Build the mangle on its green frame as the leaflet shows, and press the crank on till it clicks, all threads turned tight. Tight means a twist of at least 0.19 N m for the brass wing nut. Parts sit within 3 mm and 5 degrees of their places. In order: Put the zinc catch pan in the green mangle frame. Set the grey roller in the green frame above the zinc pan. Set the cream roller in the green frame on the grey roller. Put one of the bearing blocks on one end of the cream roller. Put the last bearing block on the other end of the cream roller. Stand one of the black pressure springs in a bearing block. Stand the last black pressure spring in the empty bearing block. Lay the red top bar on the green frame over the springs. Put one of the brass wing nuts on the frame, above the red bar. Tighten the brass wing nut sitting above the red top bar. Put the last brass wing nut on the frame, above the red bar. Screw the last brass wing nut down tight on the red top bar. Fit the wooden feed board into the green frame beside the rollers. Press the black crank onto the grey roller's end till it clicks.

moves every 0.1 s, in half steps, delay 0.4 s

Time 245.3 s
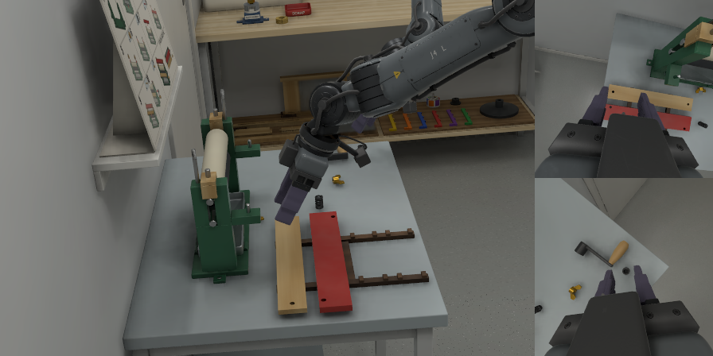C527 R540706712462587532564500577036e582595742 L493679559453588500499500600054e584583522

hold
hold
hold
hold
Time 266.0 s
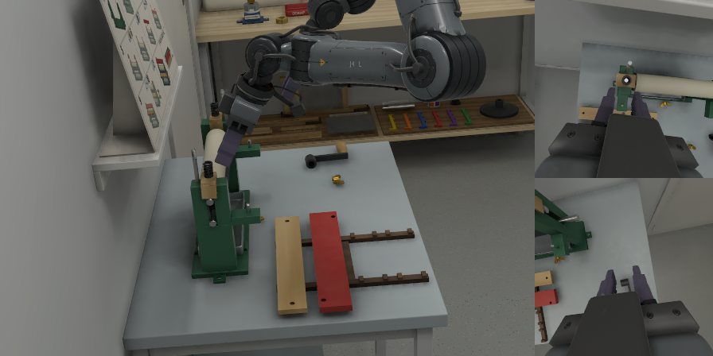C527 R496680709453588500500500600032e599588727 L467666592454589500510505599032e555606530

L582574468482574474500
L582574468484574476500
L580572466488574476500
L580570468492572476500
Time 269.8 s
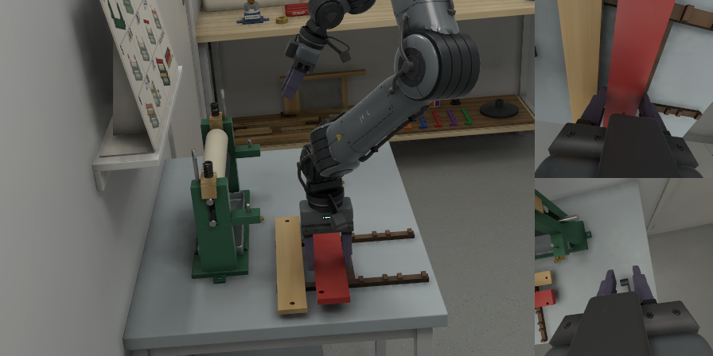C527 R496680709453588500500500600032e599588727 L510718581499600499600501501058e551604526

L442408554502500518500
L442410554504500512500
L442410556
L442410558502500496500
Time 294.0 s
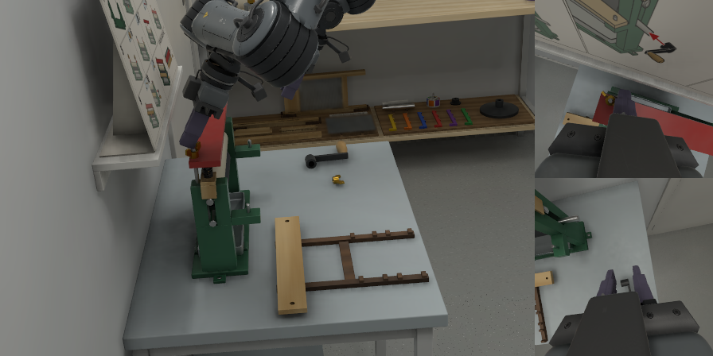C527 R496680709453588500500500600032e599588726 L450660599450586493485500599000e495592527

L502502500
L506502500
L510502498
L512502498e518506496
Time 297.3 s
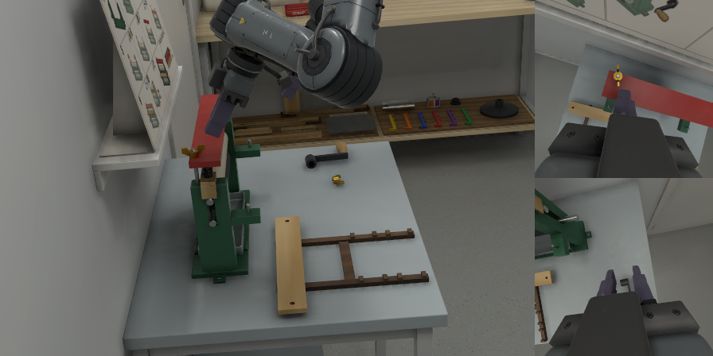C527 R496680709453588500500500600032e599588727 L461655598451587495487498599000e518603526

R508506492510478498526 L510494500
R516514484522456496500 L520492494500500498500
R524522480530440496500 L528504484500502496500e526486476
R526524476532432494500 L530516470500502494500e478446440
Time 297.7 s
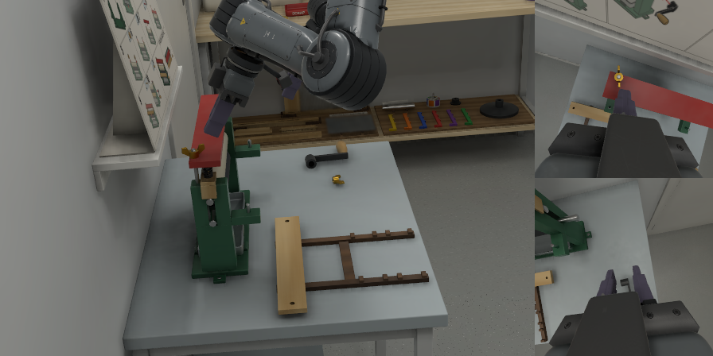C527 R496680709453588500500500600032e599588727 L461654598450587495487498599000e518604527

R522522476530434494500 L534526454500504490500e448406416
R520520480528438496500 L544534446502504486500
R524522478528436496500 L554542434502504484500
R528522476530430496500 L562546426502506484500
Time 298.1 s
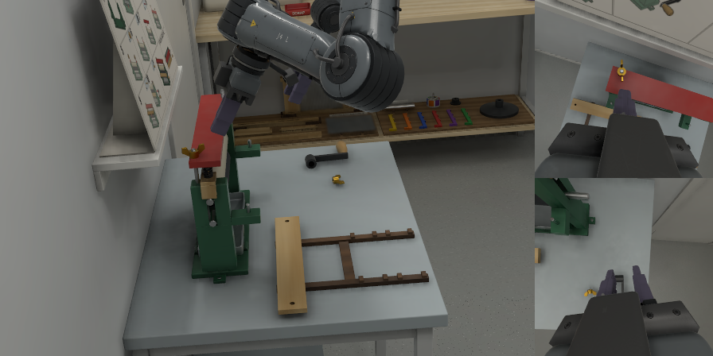C527 R500683706455589500471486594033e598588731 L465654597452587495487499599000e524604525

R528524476532426496500 L564548422500506484500
R528526474532424494500 L564550420500506482500
R526524474530422494500 L566552422502508482500
R526524474528422496500 L566550422502508482500
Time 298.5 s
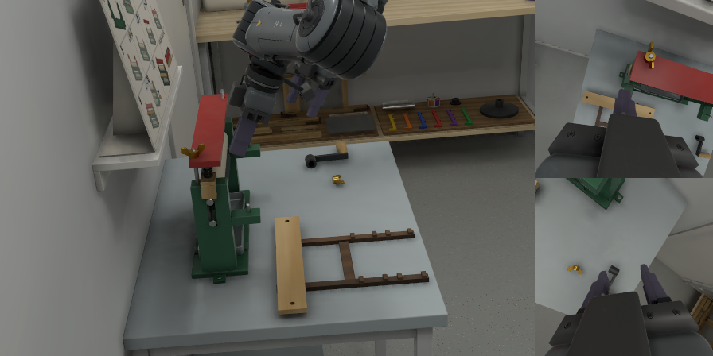C527 R504688701459591499429469563058e593588738 L474662585460592496490499599000e517582507

R528526476528422496500 L562546428500506484500
R528524476528420496500 L550536442500504486500
R526524476528420496500 L534524462500504490500
R526524474526420496500 L514512482
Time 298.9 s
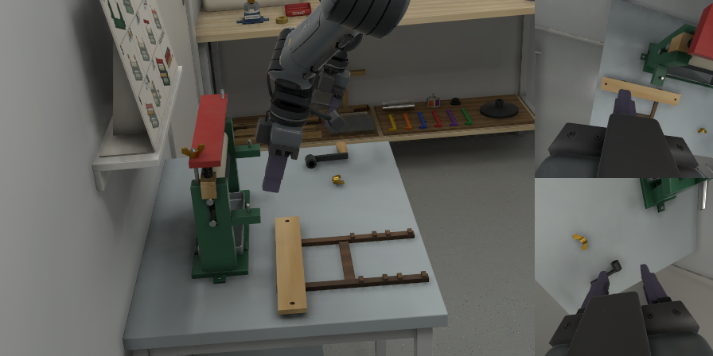C527 R510693696463593498408463513058e586590744 L487671570471596498494500600000e526568498

R528524474524420496500
R528524476524420496500
R528526474522420496500
R528526474522420496500e472520496
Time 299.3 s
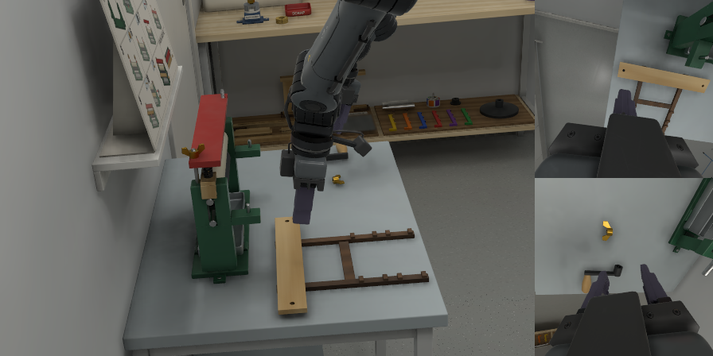C527 R517699690468595497422472444058e578594748 L500681555482598500499500600000e530562496

R524522478520428496500
R520518480514440496500
R514512486510458498500
R508504494504480500500
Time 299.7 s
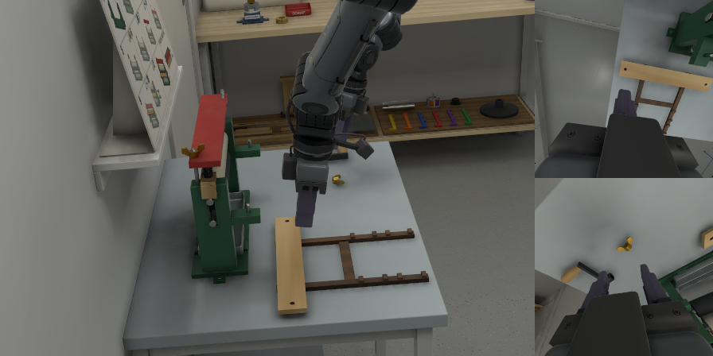C527 R523705684472596496470488405058e571598749 L500681554483598500499500600000e530561496

R502500498
hold
L500500500
hold
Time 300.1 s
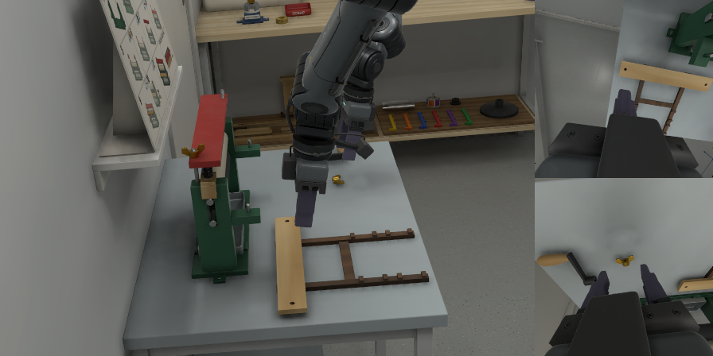C527 R527709680476597497515500401058e565602748 L500681554482598500499500600000e530561496

hold
hold
R494522498
R488542498
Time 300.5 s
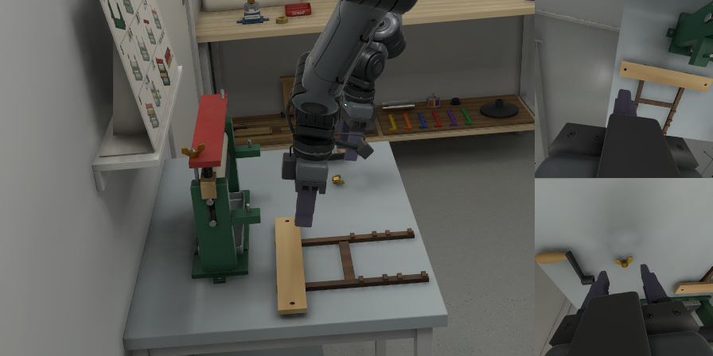C527 R528709680476597496517500401058e565602748 L500681554482598500499500600000e530561496

R484546496
R486546498
R486544498
R490538498
R494526498
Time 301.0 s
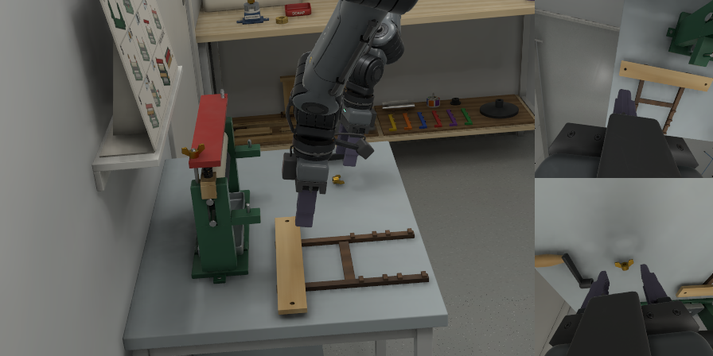C527 R527712680476597496517500401058e564604746 L500681554482598500499500600000e530561496

R498514500
R500510500
R500508500
hold
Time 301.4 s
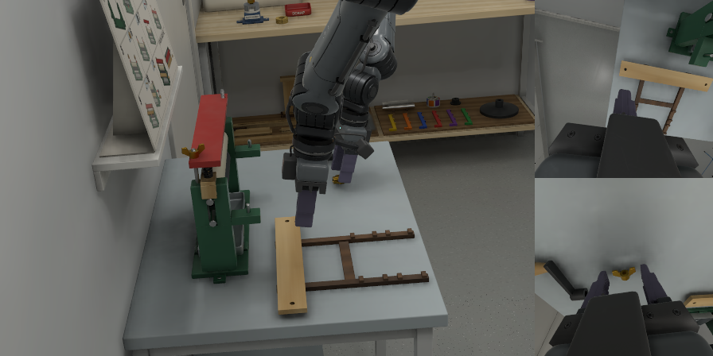C527 R523723679476597496517500401058e562608741 L500681554482598500499500600000e530561496

hold
R500502500500500500460
R500502500500500500460
R500502500500500500460
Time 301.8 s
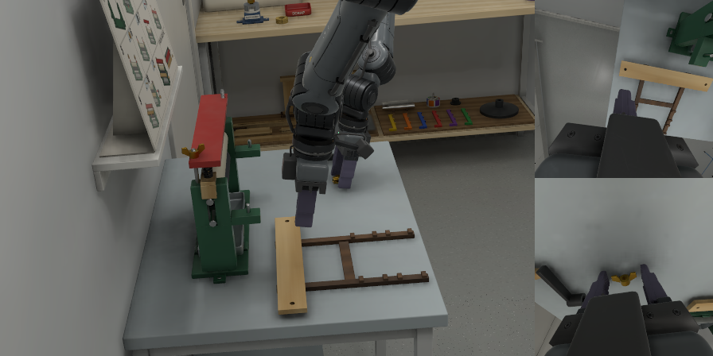C527 R523726679476597496517500401058e561609739 L500681554482598500499500600000e530561496

hold
R500502502500500500460
R500502500500500500490
R500502500500500500490
R500502500500500500490
hold
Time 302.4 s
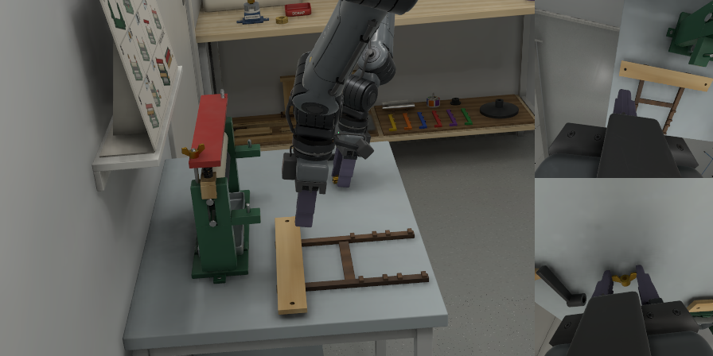C527 R523726679476597496517500401043e561609739 L500681554482598500499500600000e530561496

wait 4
R506474500
R510448500e518478526
R504442500492508498500
R488444496482518496500
R464442494468532492500
R446438490456544488500
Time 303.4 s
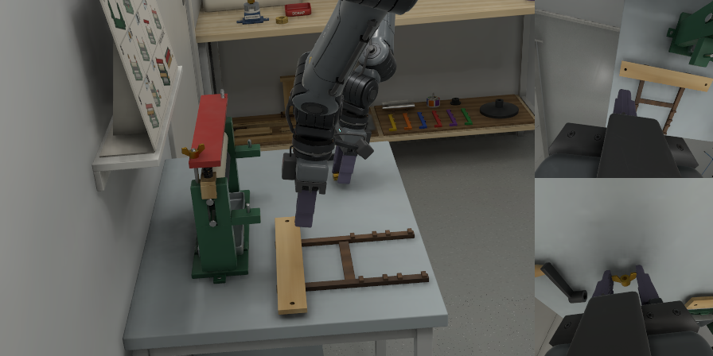C527 R524722679476597496517500401043e562608740 L500681554482598500499500600000e530561496

R434432488446552484500
R430428484442556480500
R430424484442554472500
R428422486442552466500
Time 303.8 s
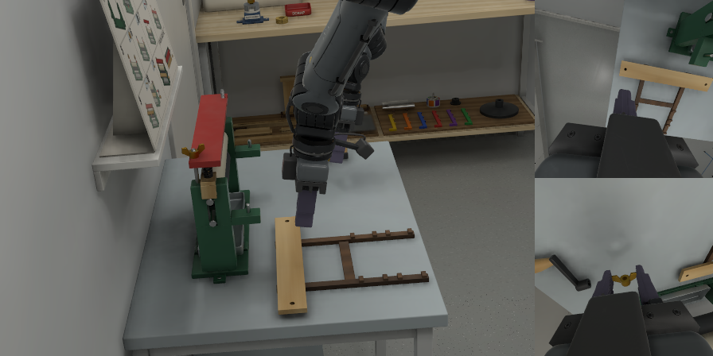C527 R519709678479596483498482402043e565601749 L500681554482598500499500600000e530561496

R426420488442550462500
R428420486442546458500
R428420486442542454500
R428420488444540450500
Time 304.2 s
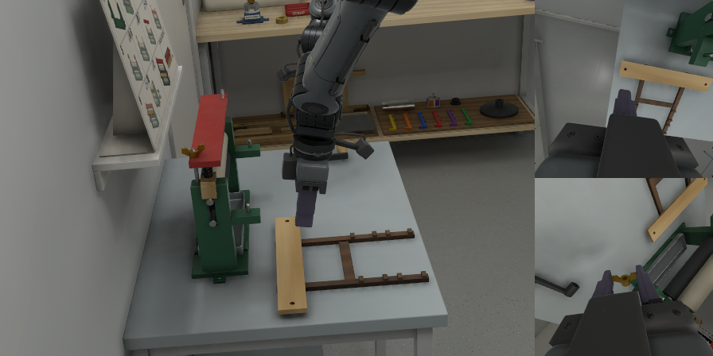C527 R504692675481585451455448427043e562595757 L500681554482598500499500600000e530561496

R428420488444534446500
R430420488446528444500
R432422490450524444500
R438430492454520448500
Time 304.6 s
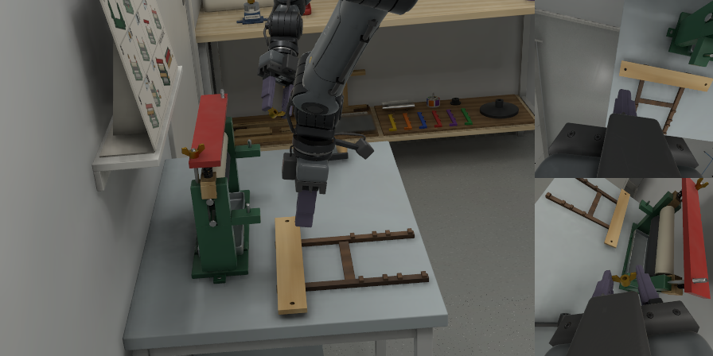C527 R490677672484567427423446467043e555594760 L500681554482598500499500600000e530561496

R452452494466514462500
R462476492480508478500
R464496490490504490500
R466508488
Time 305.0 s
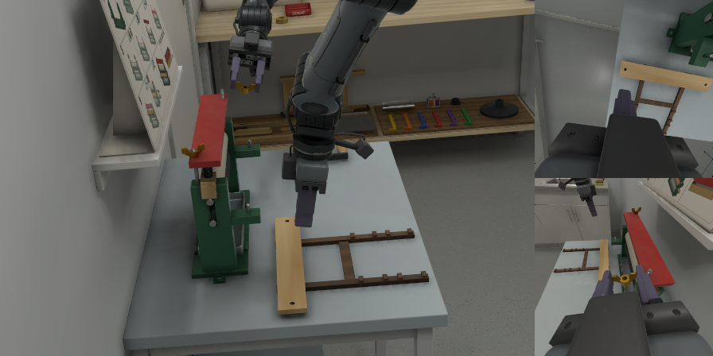C527 R473657670487536407402483507043e547600758 L500681554482598500499500600000e530561496

R478508492
hold
hold
hold
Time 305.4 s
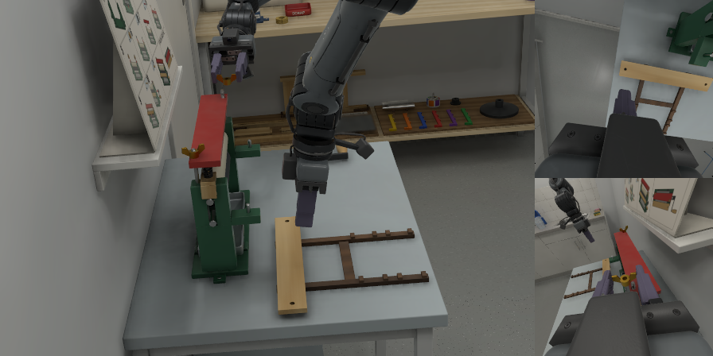C527 R464653668487524404401500513043e540604753 L500681554482598500499500600000e530561496

hold
hold
hold
hold
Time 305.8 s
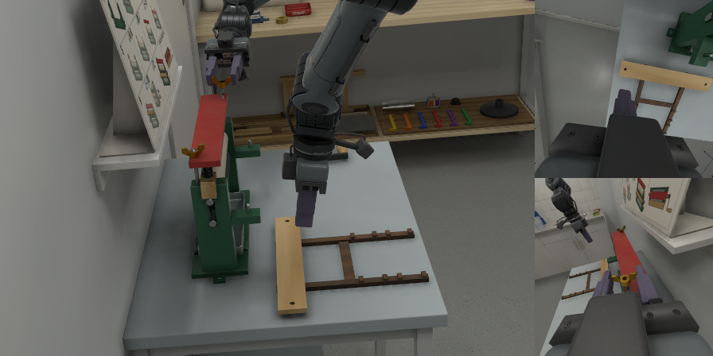C527 R462653667487524404401500513043e537605752 L500681554482598500499500600000e530561496

hold
R500502500
R498504500
R496506500
R498508500
R500510500
R500510500
R500510500
R500510502
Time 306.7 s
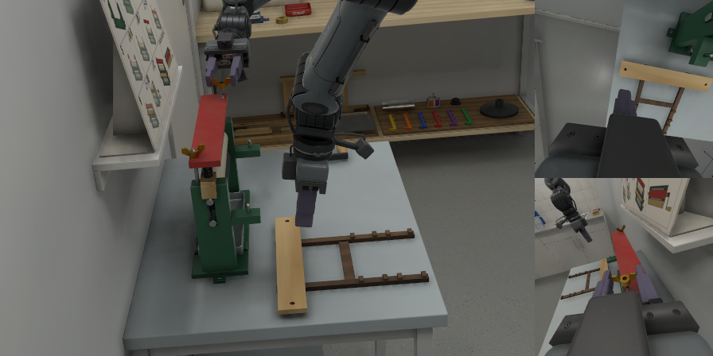C527 R462654667487524404401500513043e537605752 L500681554482598500499500600000e530561496

R500510502
R500510500
R500508500
R500506500
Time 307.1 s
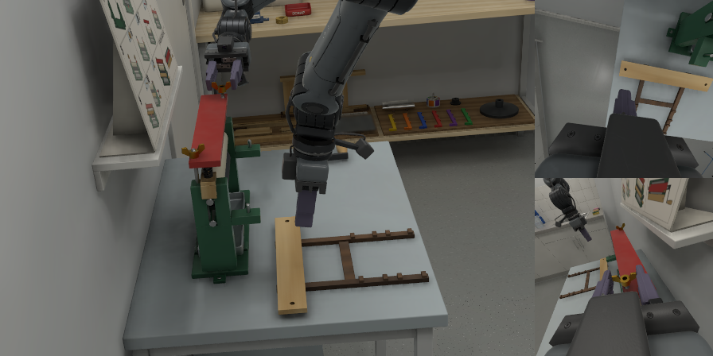C527 R462656667487524404401500513043e536606751 L500681554482598500499500600000e530561496

R500500500
hold
hold
hold
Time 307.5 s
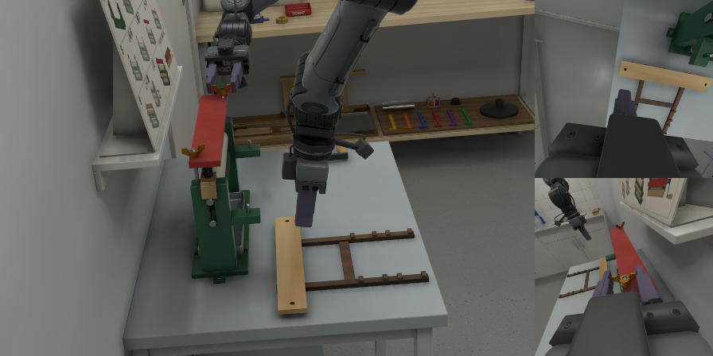C527 R462658667487524404401500513043e535606751 L500681554482598500499500600000e530561496

hold
hold
R500500500500500500512
hold
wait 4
